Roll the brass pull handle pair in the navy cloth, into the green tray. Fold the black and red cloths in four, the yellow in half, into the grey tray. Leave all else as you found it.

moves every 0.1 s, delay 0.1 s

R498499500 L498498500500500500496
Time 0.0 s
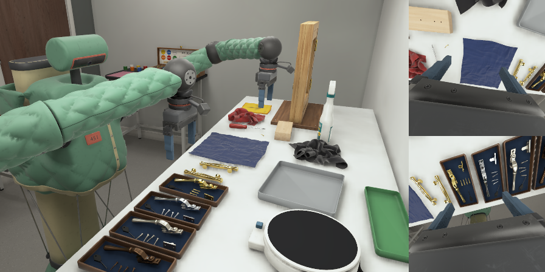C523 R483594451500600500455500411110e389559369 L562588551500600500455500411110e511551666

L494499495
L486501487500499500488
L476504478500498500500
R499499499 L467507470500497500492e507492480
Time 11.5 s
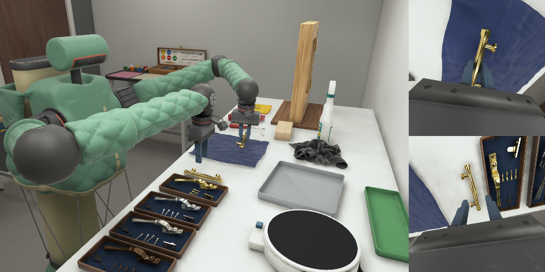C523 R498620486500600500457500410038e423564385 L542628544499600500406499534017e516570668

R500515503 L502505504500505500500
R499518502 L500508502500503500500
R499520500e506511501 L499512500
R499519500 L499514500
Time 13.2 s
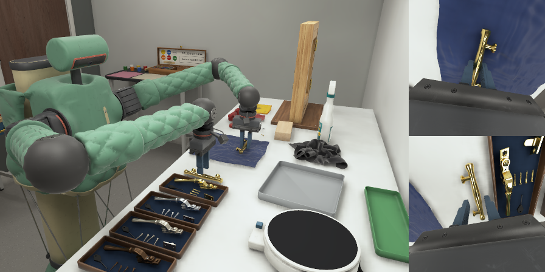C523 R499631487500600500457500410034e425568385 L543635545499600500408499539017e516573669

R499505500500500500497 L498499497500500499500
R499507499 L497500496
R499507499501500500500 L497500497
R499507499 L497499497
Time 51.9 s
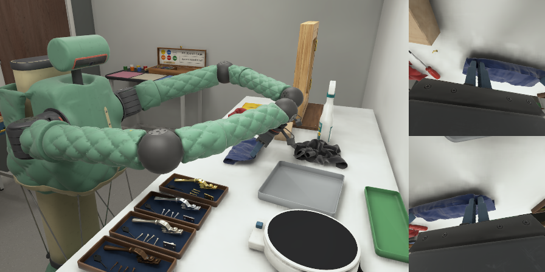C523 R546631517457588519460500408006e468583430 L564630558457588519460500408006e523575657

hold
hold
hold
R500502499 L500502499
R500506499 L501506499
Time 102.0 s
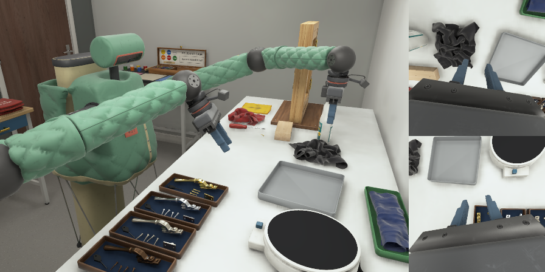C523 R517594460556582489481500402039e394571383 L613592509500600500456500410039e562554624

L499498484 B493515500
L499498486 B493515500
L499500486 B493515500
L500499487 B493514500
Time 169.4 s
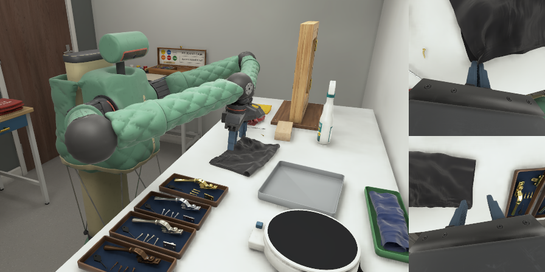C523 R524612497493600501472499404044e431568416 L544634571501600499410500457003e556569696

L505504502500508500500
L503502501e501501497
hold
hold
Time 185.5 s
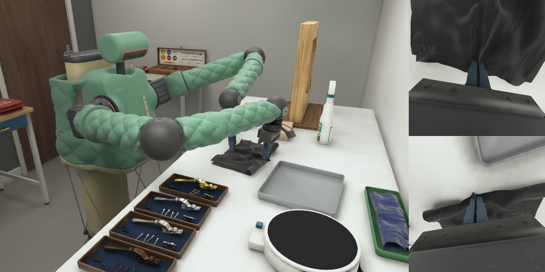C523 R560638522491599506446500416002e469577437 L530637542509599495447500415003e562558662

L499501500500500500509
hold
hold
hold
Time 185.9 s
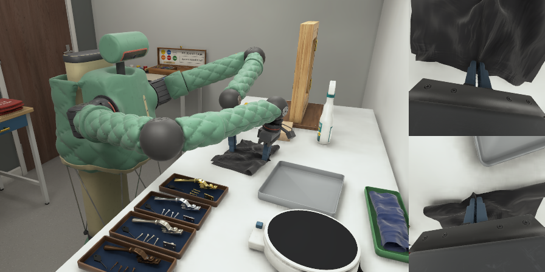C523 R560638522491599506446500416002e469577437 L530637542509599495447500415012e562558662

L498501500500500500507
hold
L499500500
hold
L499501500500500499508
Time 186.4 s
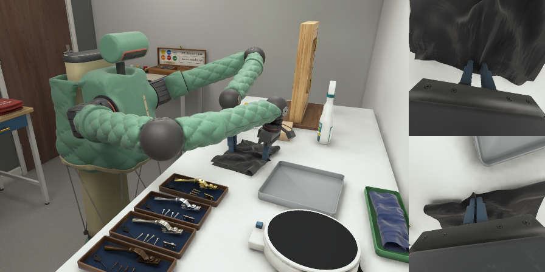C523 R560638522491599506446500416002e469577437 L530637542509599494447500415018e562558662

hold
hold
hold
L499500500500500500507
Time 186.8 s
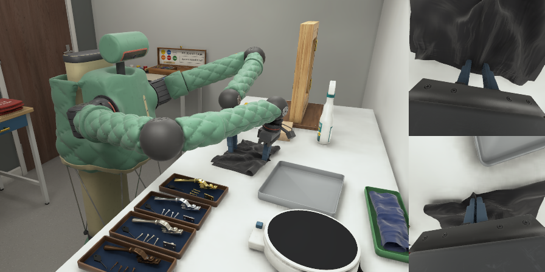C523 R560638522491599506446500416002e469577437 L530637542509599494447500415026e562558662

hold
hold
L498501499
L498501499500500500507
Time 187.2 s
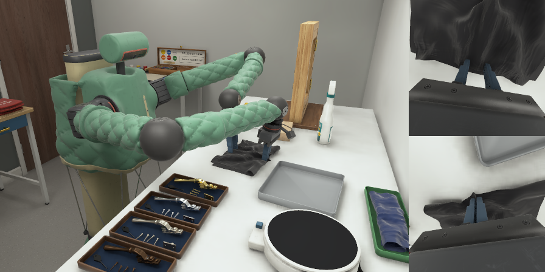C523 R560638522491599506446500416002e469577437 L530637542509599494447500415039e562558662

hold
L499500500
hold
L499501500500500500507
hold
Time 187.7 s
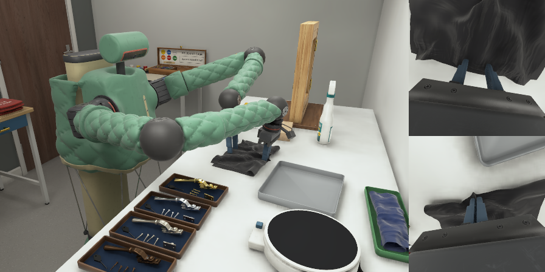C523 R560638522491599506446500416002e469577437 L530637542509599494447500415045e562558662

L499500500
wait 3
L499498500
L499496500
L498494501
L497492501
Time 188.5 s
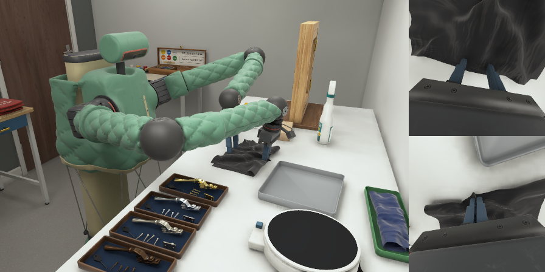C523 R560638522491599506446500416002e469577437 L530637542509599494447500415046e562557662

L496494501
L495497502
L494499503
L494500504501501500500
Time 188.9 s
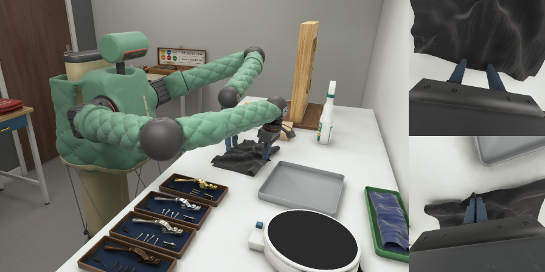C523 R560638522491599506446500416002e469577437 L528635542509599494447500415046e562557663

L494500503
L495500502
L496500501
hold
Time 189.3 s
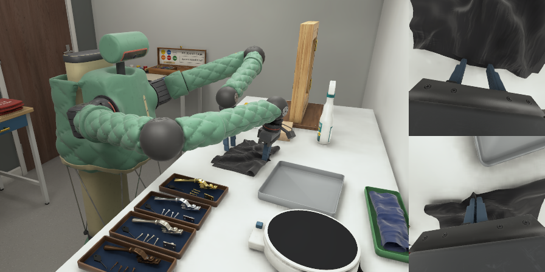C523 R560638522491599506446500416002e469577437 L527635544509599495446501416046e562557663

hold
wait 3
L499499501
hold
hold
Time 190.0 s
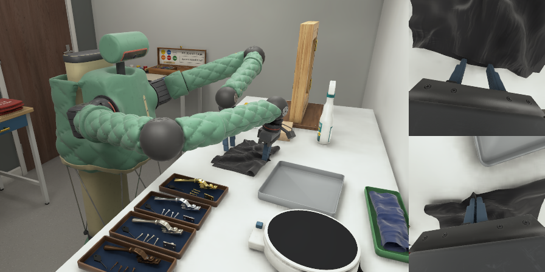C523 R560638522491599506446500416002e469577437 L526636544509599495446501416046e562557663

hold
L498500500501503502496
L498501501502505503493
L498501501502507504500
L498501501502507504497
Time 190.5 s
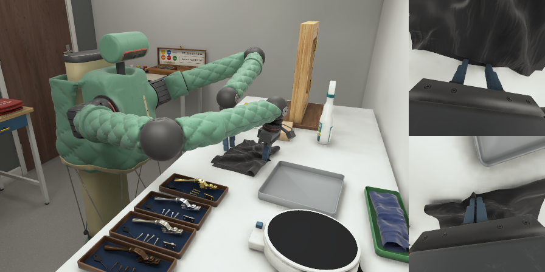C523 R560638522491599506446500416002e469577437 L526636544504600497439500420036e562559663

L498502501503507504500
L498501501503506503500
L497500501502504502500
hold
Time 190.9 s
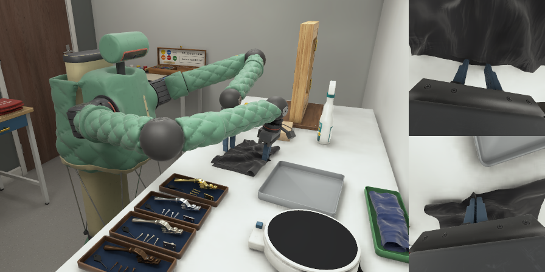C523 R560638522491599506446500416002e469577437 L526637545500600500434500425036e563560663

L499499500
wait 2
L499500500
L499501500
L499502500
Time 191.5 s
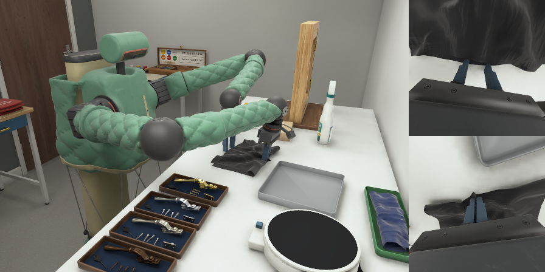C523 R560638522491599506446500416002e469577437 L526638545500600500434500425036e563561663

L499502500
L499503500
L499502500500500500494
hold
hold
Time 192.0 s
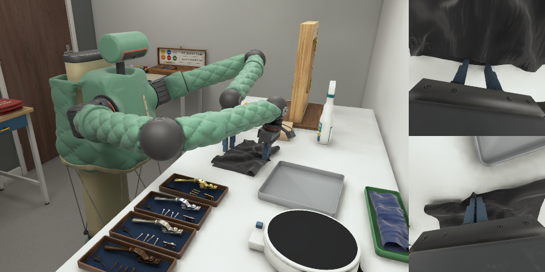C523 R560638522491599506446500416002e469577437 L526638545500600500434500425031e563561663

hold
L499501500500500500497
L499501500500500500497
L499501500500500500495
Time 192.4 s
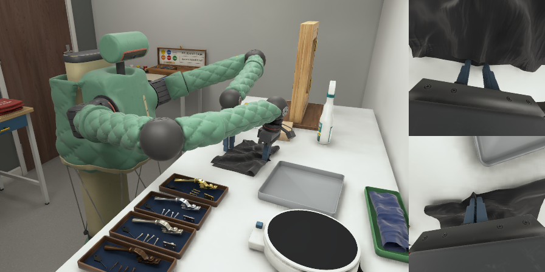C523 R560638522491599506446500416002e469577437 L526638545500600500434500425023e563561663

hold
L499502500500500500496
hold
L499501500500500500495
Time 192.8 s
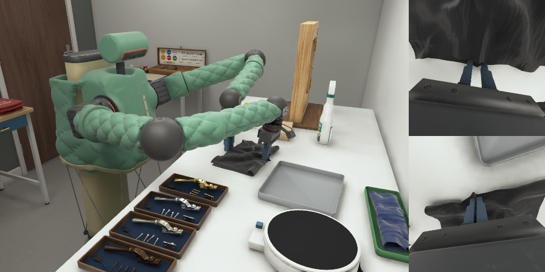C523 R560638522491599506446500416002e469577437 L526638545500600499434500425020e563561663

hold
L498502500501500500496
hold
L499501500500500501494
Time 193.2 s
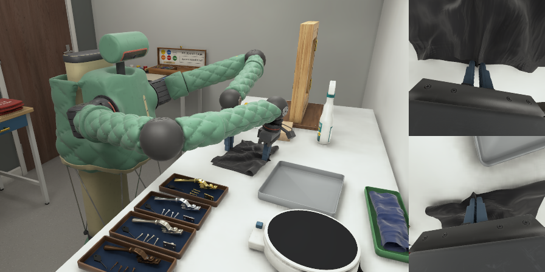C523 R560638522491599506446500416002e469577437 L526638545500600500434500425003e563561662

L499501500500500501494
hold
L499502500
hold
hold
L499501500
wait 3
L499502500
hold
hold
L499501500
hold
hold
L499502500
hold
L499501500
hold
hold
L499502500
hold
hold
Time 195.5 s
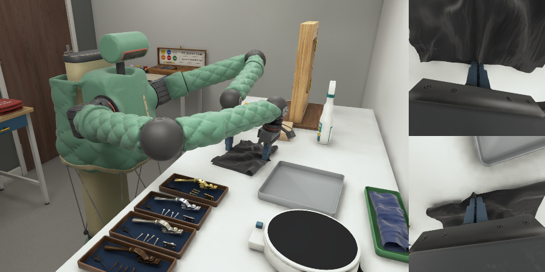C523 R560638522491599506446500416002e469577437 L526638545500600500434500425003e563561662

L499501500
hold
hold
hold
L499502500
hold
hold
L499501500
hold
hold
L499502500
hold
hold
L499501500
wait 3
L499502500
hold
hold
L499501500
hold
hold
L499502500
hold
hold
L499501500
hold
hold
L499502500
hold
L499501500
hold
hold
L499502500
hold
hold
R499500500 L499499500
R499496500 L499496500500499499500
R499491500 L499491500499497498500
R499487500 L499485500499496498500
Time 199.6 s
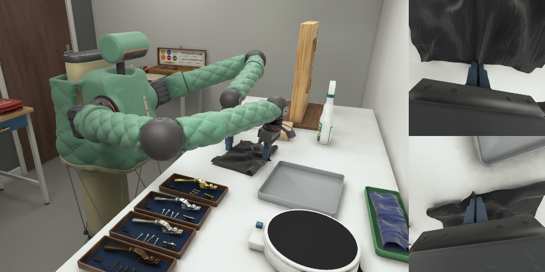C523 R560636522491599506446500416002e469577437 L526637544501600499435500424003e563561663

R498484500 L498483500499496499500
R498484500 L498484500499496499500
R499484500 L499485500499496498500
R499485500 L500485500499496498500
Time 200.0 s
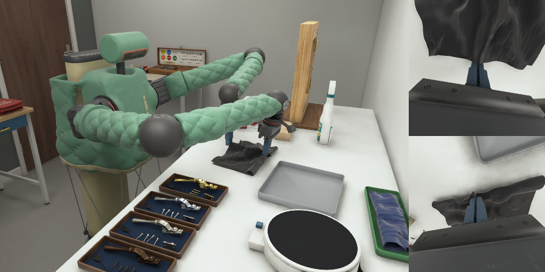C523 R560630522491599506446500416002e469574437 L526630545504600498440500420003e562557664

R499487500 L499488499499497499500
R499491500 L499491499499497499500
R499495500 L499495500
hold
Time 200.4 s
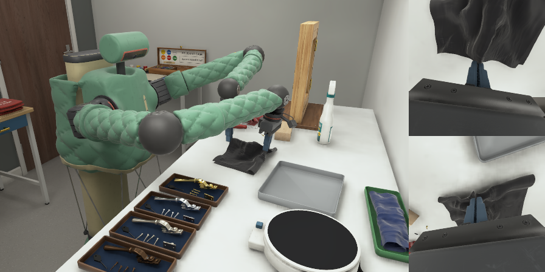C523 R560627522491599506446500416002e469573438 L526627544505600497443500418003e561555665

hold
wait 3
R499494500 L499494500
R499489500 L499489500e499497499
R499483500 L499483500e497493499
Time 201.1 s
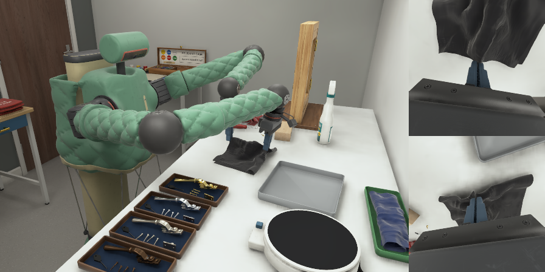C523 R560624522491599506446500416002e468572438 L526624545505600497443500418003e561554665

R499479500 L498479499500499499500
R499477500e502490505 L499478499
R499477500e502490505 L499477500
R499477500 L499477500499499500500
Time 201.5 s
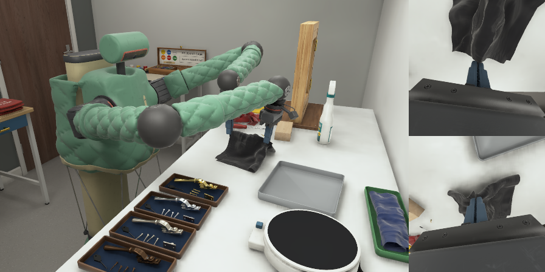C523 R560617522491599506446500416002e468567439 L526617544505600497444501417003e559550666

R500477500 L499477500
R500477500 L499478500500499499500
R499477500 L499477500
R498477500 L499477499
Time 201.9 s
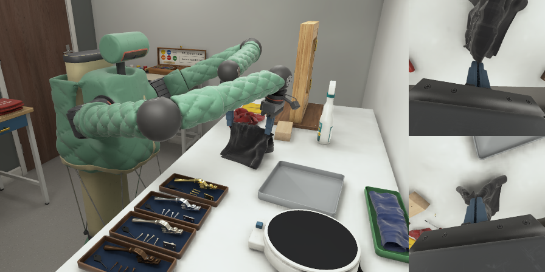C523 R560608522491599506446500416002e467563440 L526608544506600496445500416003e557546667

R499477500 L499477499499500499500e497493500
R500477500 L498478500499499499500
R499478500 L498478500
R499481500 L499481500
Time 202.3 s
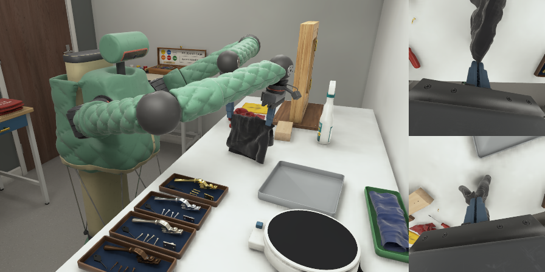C523 R561598522491599506446500416002e467559441 L526599544507600495446500416003e555542668

R499487499 L499486500
R499492499 L499492500
hold
hold
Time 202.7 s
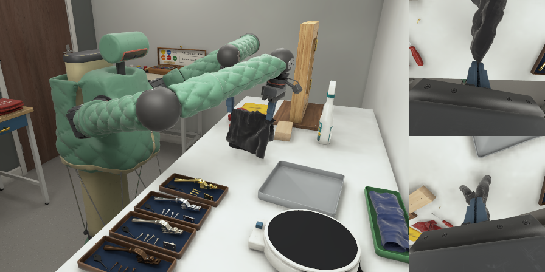C523 R561595522491599506446500416002e467558442 L526595544507600496446500416003e554541668

hold
hold
hold
hold
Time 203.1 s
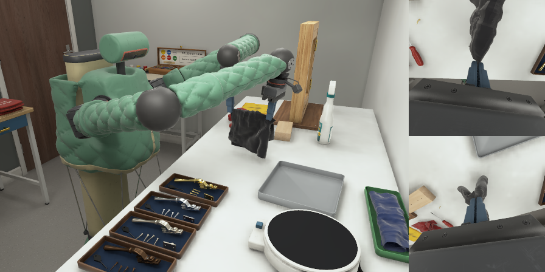C523 R561595522491599506446500416002e467558442 L526595544507600496446500416003e554541668

hold
hold
hold
hold
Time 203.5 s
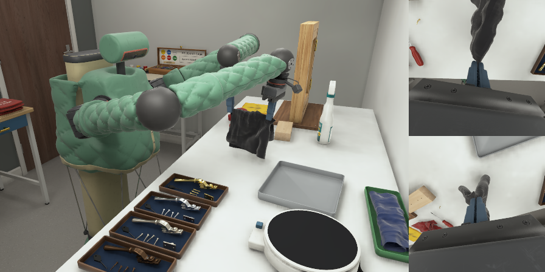C523 R561595522491599506446500416002e467558442 L526595544507600496446500416003e554541668

R503498498 L503498498
R509497496 L509497495500499500500
R515496494e510501509 L515496492
R519495492500499499500 L519495491500499499500
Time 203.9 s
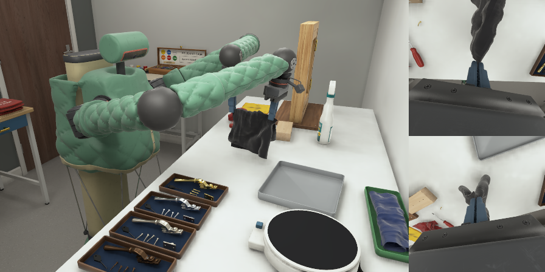C523 R566594520491599506446500416002e469558443 L531594542507600496447500415003e555542667

R521494491 L520495490500499499500e503503492
R522495491499499499500 L520494490e503503492
R522495491 L520495490500499500500e504504491
R521496491 L521495490e504506491
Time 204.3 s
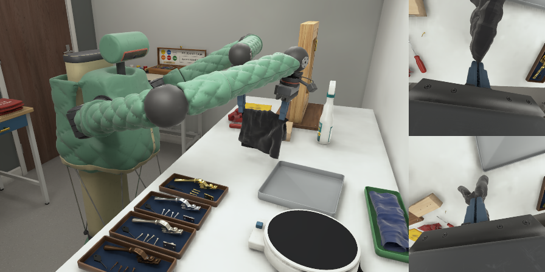C523 R575593517491599505447500415002e473557448 L540593538507600496448500415003e555542665

R521496491500499500500 L521496489499499499500
R521497491 L520497489500499499500
R522497491500499499500 L520497490500499499500
R522498490500499499500 L521498490500499500500
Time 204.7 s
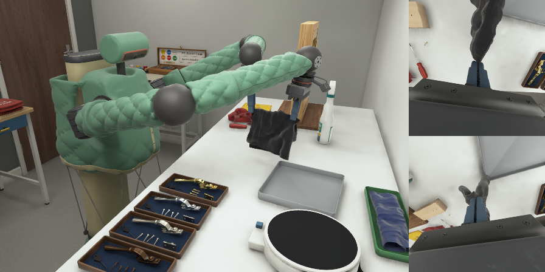C523 R584592513491599505448500414002e478558452 L548592534508600496449500414003e556543662

R522498490 L521499489
R522498491499499499500 L521499489500499500500e504505486
R522498491499498499500 L522499489500498499500
R522498491 L522498489
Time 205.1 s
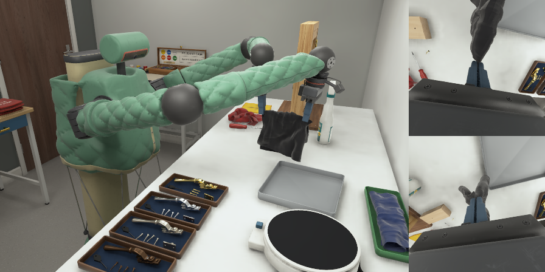C523 R593592510491599505450500413002e483559458 L558592530507600496450500413003e557544658

R521499490500499500500 L520499489
R522500491 L521499489500499500500
R522500490500499499500 L521499489e504506485
R521499490 L521499489499499500500
